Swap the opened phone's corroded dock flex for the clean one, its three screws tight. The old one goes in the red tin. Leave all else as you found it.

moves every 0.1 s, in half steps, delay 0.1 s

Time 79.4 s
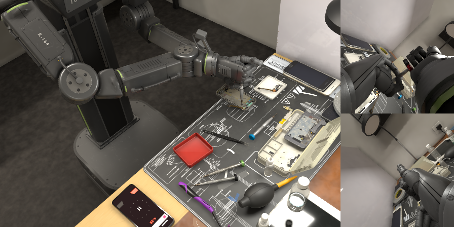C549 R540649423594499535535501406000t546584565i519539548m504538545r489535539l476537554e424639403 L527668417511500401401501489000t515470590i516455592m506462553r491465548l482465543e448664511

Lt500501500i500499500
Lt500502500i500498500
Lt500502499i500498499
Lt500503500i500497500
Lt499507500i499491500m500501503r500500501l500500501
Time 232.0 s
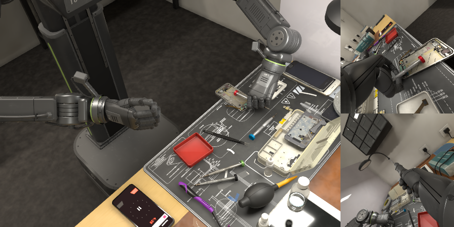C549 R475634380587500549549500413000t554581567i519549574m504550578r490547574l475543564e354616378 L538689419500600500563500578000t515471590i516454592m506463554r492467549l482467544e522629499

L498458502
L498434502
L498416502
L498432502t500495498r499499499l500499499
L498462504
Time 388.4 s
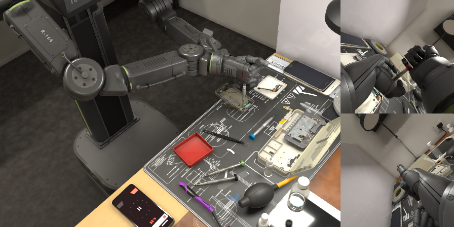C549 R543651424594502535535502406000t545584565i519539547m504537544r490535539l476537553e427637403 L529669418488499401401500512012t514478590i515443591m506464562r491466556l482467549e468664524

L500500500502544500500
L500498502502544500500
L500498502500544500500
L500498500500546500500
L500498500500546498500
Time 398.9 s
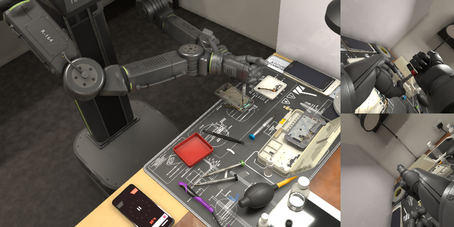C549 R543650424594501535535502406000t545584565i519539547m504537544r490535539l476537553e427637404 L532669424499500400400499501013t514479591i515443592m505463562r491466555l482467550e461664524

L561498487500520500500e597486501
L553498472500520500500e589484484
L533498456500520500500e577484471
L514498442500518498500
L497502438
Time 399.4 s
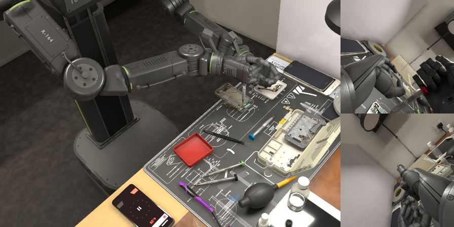C549 R543651424594501535535502406000t545584565i519539547m504537544r490535539l476537553e427637404 L542669418484499401401499516013t514479591i515443592m505463562r491466555l482467550e479662524

L490504445
L488502465
hold
hold
hold
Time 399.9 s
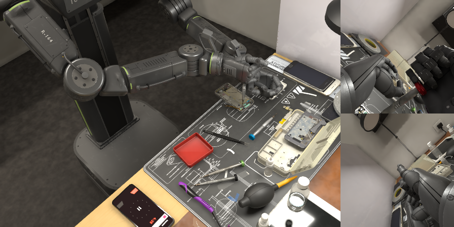C549 R543651424594501535535502406000t545584565i519539547m504537544r490535539l476537553e427637404 L541670410481500402402500519013t514479591i515443592m505463562r491466555l482467550e482661516

hold
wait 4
L492498501
R496498498 L486498504
L487498508
L491498511
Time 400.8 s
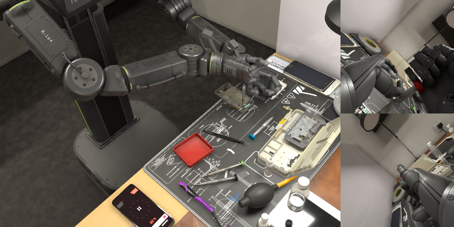C549 R543651424594501535535502406000t545584565i519539547m504537544r490535539l476537553e427637404 L540670410481500402402500519013t514479591i515443592m505463562r491466555l482467550e482661517

L497498512
L500500514
L500500514
L499498512t501500500
L497498512
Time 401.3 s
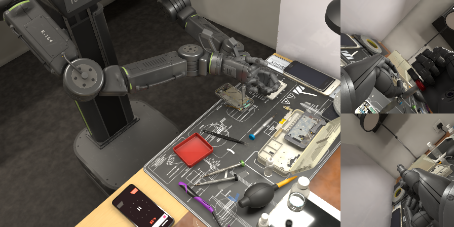C549 R543651424594501535535502406000t545584565i519539547m504537544r490535539l476537553e427637403 L539670413481500402402500519012t514478591i515443592m505463562r491466555l482467550e481662519

L497498512
L498500514
L499500512t500501500
L505500507
L508498501t499501500
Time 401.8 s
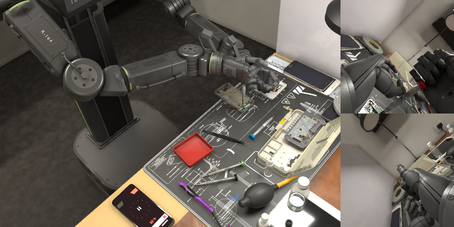C549 R543650424594501535535502406000t545584565i519539547m504537544r490535539l476537553e427637403 L539670415481500402402500519012t515478590i515443592m505463562r491466555l482467550e481662521

L507496489
L501496478
L495496470
L491496471
L488496481
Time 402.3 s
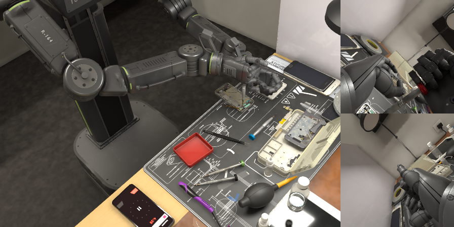C549 R543651424594501535535502406000t545584565i519539547m504537544r490535539l476537553e427637403 L541670412481500402402500519012t514478590i515443592m505463562r491466555l482467550e482661518

L487498493
L490498503
L495498509
L497500512
L500500514
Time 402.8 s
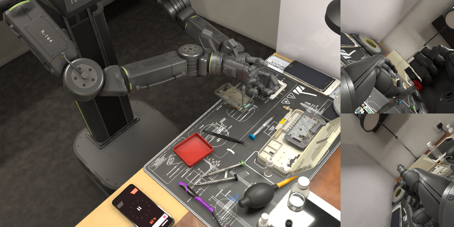C549 R543650424594501535535502406000t545584565i519539547m504537544r490535539l476537553e427637403 L539669411481500402402500519012t514478590i515443592m505463562r491466555l482467550e481662517

L500500514
L499498512
L499498512
L499498512t501501500
L500500514
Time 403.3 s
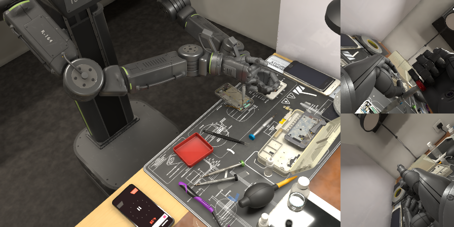C549 R543651424594501535535502406000t545584565i519539547m504537544r490535539l476537553e427637403 L539670414481500402402500519012t514478590i515443592m505463562r491466555l482467550e481662520

L499500512
L503500508
L506498501
L507496489
L503496477t499500500
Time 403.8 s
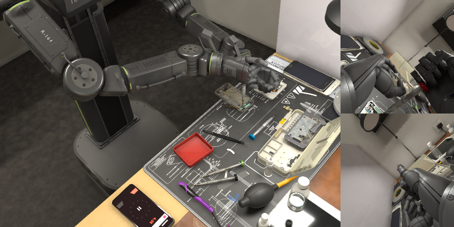C549 R543650424594501535535502406000t545584565i519539547m504537544r490535539l476537553e427637403 L540670415481500402402500519013t515478590i515443592m505463562r491466555l482467550e481662521

L499496470
L497498470
L496498478
hold
hold
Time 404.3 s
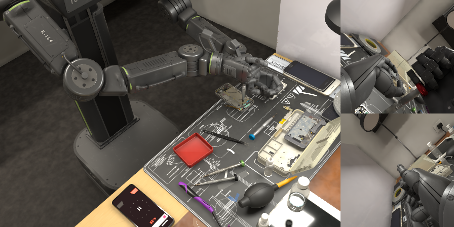C549 R543651424594501535535502406000t545584565i519539547m504537544r490535539l476537553e427637403 L541670410481500402402500519012t514478590i515443592m505463562r491466555l482467550e482661516

hold
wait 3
L502496520
L506496538500502500500
L507496547500516500500
L503498546500532500500e554478550
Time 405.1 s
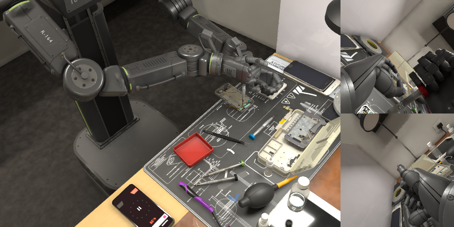C549 R543650424594501535535502406000t545584565i519539547m504537544r490535539l476537553e427637403 L541669413480500402402500520012t514478590i515443592m505463562r491466555l482467550e482661518

L490498537500542500500
R498498500 L473498529500546500500
L458498523500548500500
L452498518500550500500
L455498509500550500500
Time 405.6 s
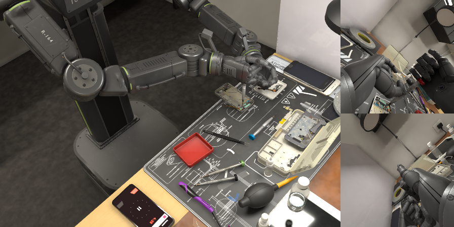C549 R543650424594501535535502406000t545584565i519539547m504537544r490535539l476537553e427637403 L535669421449500414414500551012t514478590i515443592m505463562r491466555l482467550e493656528

L461498496500548500500
L468498488500538500500
L474498483502526498500
L480498484502514498500
L486498487
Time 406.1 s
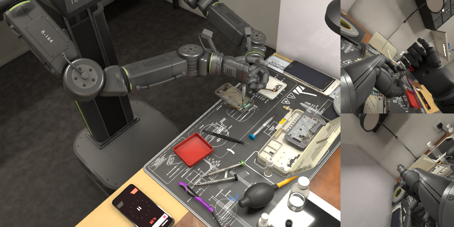C549 R543650424594501535535502406000t545584565i519539547m504537544r490535539l476537553e427637403 L529669420429500429429500571012t514478590i515443592m505463562r491466555l482467550e498654525

L491498493500502500500
hold
hold
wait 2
Lt500495500i500505500
hold
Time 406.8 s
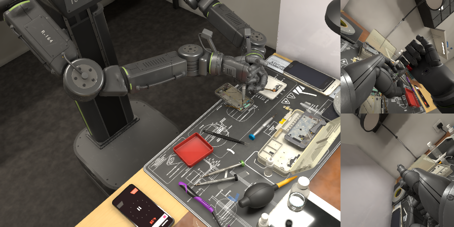C549 R543650424594501535535502406000t545584565i519539547m504537544r490535539l476537553e427637403 L527669418428500430430500572012t514478590i515443592m505463562r491466555l482467550e499654523

Li500505500
Li501506500
hold
Lt501499500i501506500
Lt501498500i501506499
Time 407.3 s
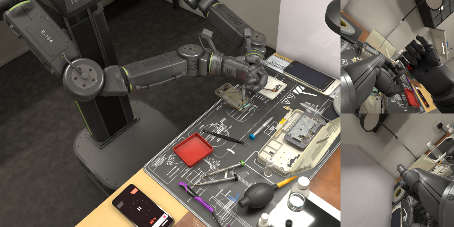C549 R543650424594501535535502406000t545584565i519539547m504537544r490535539l476537553e427637403 L527669418428500430430500572003t514473590i515451592m505463562r491466555l482467550e499654523

Lt500497500i500501499
Lt500496500
Lt500501500i500501499
Lt500499499i500505499
Lt500496497i501507497m500500498r500500498l501500498
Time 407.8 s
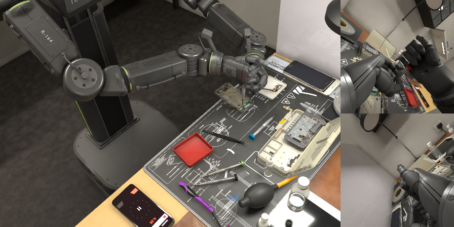C549 R543650424594501535535502406000t545584565i519539547m504537544r490535539l476537553e427637403 L527669418428500430430500572001t515471591i516453592m505463562r491466555l482467550e499654523

Lt501493496i502508496m500500497
Lr500500498
Lt501493497m500500497r500500498l501500498
Lr500500498
Lm500500497r500500498l500500498
L496500500r500500498l500500498
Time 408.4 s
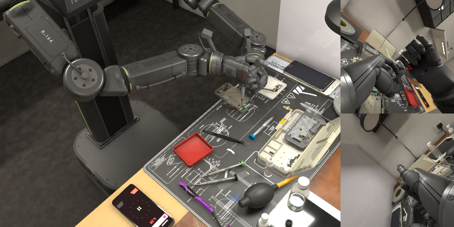C549 R543650424594501534534502406000t545584565i519539547m504537544r490535539l476537553e427637403 L527669418428500430430500572000t515471590i518455592m505463558r491466552l483467547e499654523

hold
Lm500500498r500500498l500500498
hold
Lm500500498r500499498l500499498
hold
L498500498
Lm500499499r500499499l500499499
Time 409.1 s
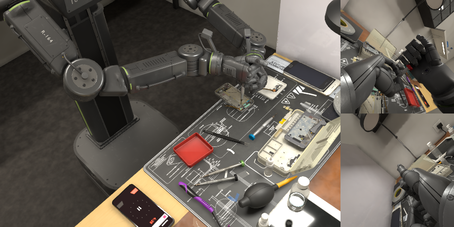C549 R543650424594501534534502406000t545584565i519539547m504537544r490535539l476537553e427637403 L527670418428500430430500572000t515471590i518455592m505463554r492465548l482466544e499654523

hold
hold
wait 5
R498494500 L496494500
R496490500 L496490500
L496490500
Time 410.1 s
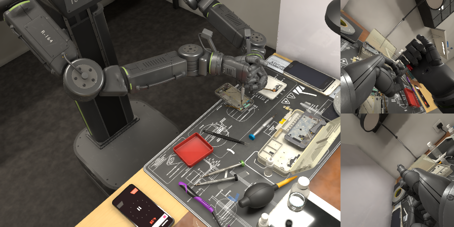C549 R543650424594501534534502406000t545584565i519539547m504537544r490535539l476537553e427637403 L527670418428500430430500572000t515471590i518455592m505462553r492464548l482465543e499654523

hold
R498496500
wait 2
Lt501497499i500504498
Lt499500500i500501500
Lt500501500i500499500
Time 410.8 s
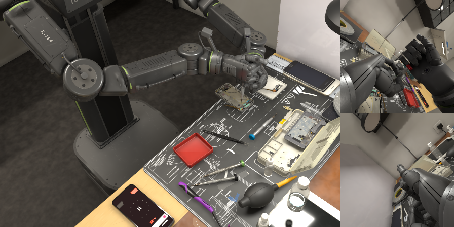C549 R543649424594501534534502406000t545584565i519539547m504537544r490535539l476537553e427637403 L527669418428500430430500572000t515471590i518455592m505462553r492464548l482465543e499653523

Lt500502500i500498500
Lt500502499i500498499
Lt500503500i500497500
Lt499507501i499490500m500501503r500500501l500500502
Lt499506501m500501506r500503503l500501503
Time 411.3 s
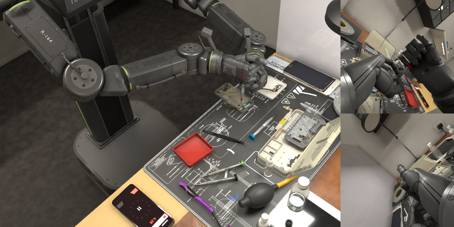C549 R543649424594501535535502406000t545584565i519539547m504537544r490535539l476537553e427637403 L527669418428500430430500572004t515473590i518452592m505462553r492464548l482465543e499653523

Lt499503501i497493500m500502506r500501505l501502505
Lm500500505
Lt500499500m500500504r500500503l500500503
Li499500500l500500501
Lr500500502l500500502
